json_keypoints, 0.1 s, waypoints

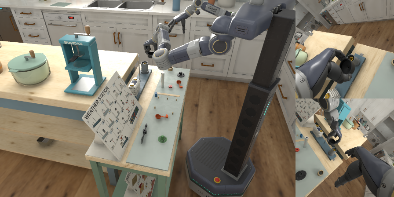R 584 -115 1118, 10 14 -99, 57 80 17, 96, tips 15 -12 123, 21 106 124, 4 106 125, -13 107 122, -28 104 102. L 631 108 1006, 0 -1 -100, -100 1 0, 51, tips 15 -14 124, 24 -80 125, 7 -80 125, -11 -42 56, -22 -42 51. Base. Camera -356 1167 1705, 56 -57 -61, -73 -69 -2
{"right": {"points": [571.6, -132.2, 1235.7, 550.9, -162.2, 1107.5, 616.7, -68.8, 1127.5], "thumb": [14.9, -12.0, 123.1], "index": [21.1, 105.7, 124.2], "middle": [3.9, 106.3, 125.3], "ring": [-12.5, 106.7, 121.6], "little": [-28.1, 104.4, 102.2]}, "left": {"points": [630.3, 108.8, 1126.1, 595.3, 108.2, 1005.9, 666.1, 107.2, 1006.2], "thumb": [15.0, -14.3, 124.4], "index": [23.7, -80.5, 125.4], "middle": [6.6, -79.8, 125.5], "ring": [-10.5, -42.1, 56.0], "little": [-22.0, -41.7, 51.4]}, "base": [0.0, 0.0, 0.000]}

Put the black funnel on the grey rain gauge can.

{"right": {"points": [571.9, -133.4, 1235.9, 551.0, -163.3, 1107.7, 616.9, -69.9, 1127.7]}, "left": {"points": [700.9, 107.5, 1072.1, 672.6, 107.8, 952.0, 729.5, 106.5, 952.1], "thumb": [16.1, -31.7, 122.3], "index": [22.7, -70.9, 124.5], "middle": [6.4, -71.2, 123.9], "ring": [-10.7, -42.4, 55.7], "little": [-21.3, -40.8, 52.2]}, "base": [-0.1, 0.0, 0.000]}
